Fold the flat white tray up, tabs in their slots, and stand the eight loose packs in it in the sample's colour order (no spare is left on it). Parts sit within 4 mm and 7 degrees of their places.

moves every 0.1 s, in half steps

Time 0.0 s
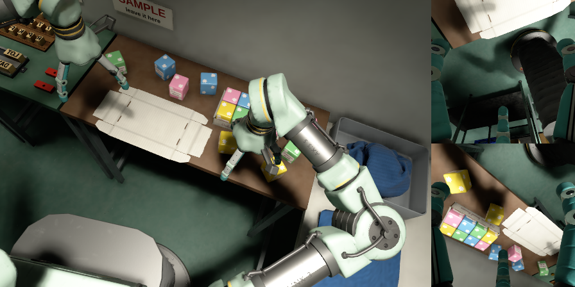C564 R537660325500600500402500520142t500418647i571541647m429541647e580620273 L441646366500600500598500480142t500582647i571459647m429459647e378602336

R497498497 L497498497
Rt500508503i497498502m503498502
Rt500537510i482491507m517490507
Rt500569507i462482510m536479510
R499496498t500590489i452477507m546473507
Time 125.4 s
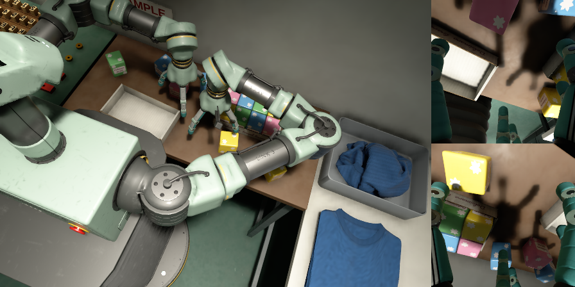C564 R519696371500600500410500543142t500418646i571541647m429541647e574641329 L494696395501600500582500557142t500582646i571459647m429460646e426632413

hold
hold
hold
hold
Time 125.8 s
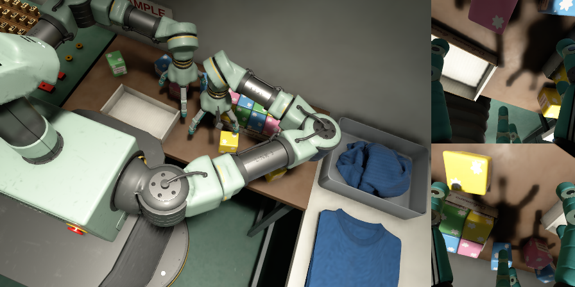C564 R520697371500600500410500543142t500418646i571541647m429541647e574641327 L495697395500600500582500557142t500582646i571459647m429460646e427632412

hold
hold
hold
hold
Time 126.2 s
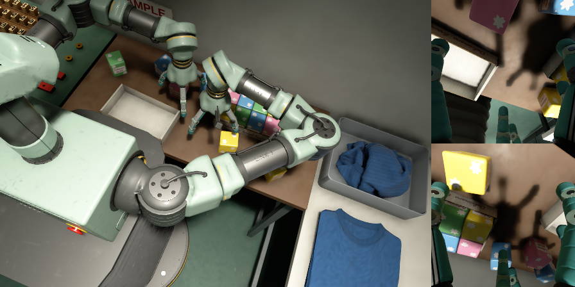C564 R519697371500600500410500543142t500418646i571541647m429541647e574641328 L495696395500600500582500557142t500582646i571459647m429460646e426632412

hold
hold
R501486494 L492486498
R506476491500496500500t500505500i496498500m503498500 L481476500
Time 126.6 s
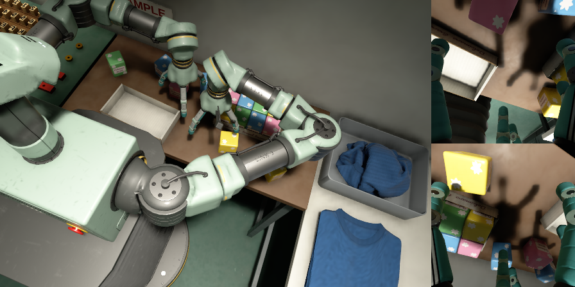C564 R520696371500600500410500543142t500418647i571540647m429541647e574641328 L495696395500600500582500557142t500582646i571459647m429460646e427632412

R522470479500474500500t500513500i489494500m510494500 L453466503
R538472467500448500500t500512500m510494500 L422466506
R559480451500422500500t500510500i490495500m509495500 L386472510
R574488440500404500500t500506500i490494500m509495500 L359476512
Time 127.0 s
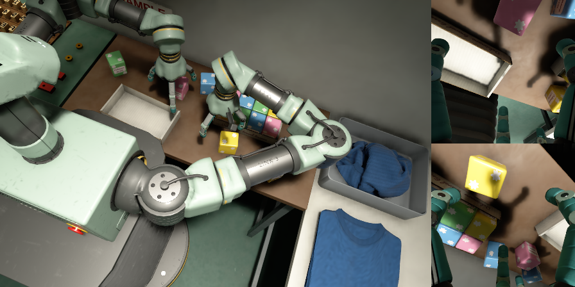C564 R526693366500600500402500519119t500433647i558534647m441534647e577637321 L484692396501600500582500557142t500582646i571459647m429460646e418628415

R585492433500396500500t500505500i490494500m509495500 L344480514
R589496431500392500500t500505500i491495500m509495500 L337482514
R591496427500390500500t500506500i496498500m503498500 L334484513
R591498427500388500500t500507500i497498500m503498500 L334484513
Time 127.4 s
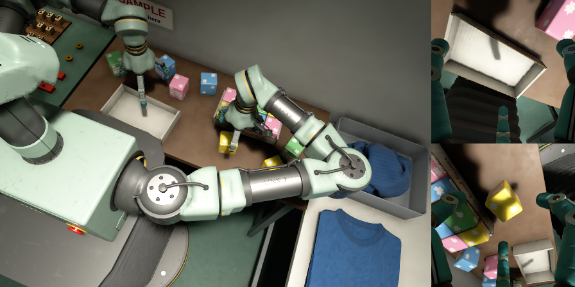C564 R539692356500600500406500466101t500440647i549528647m450529647e582634303 L461689399501600500582499557142t500582646i571459647m429460646e396626419

R591498427500388500500t500501500i499499500m501499500 L334484513
R592498429500388500500t500497500i496498500m503498500 L334484513
R592498429502388499500t500501500i499500500 L334486513
R589498428502388499500t500505500 L334486513
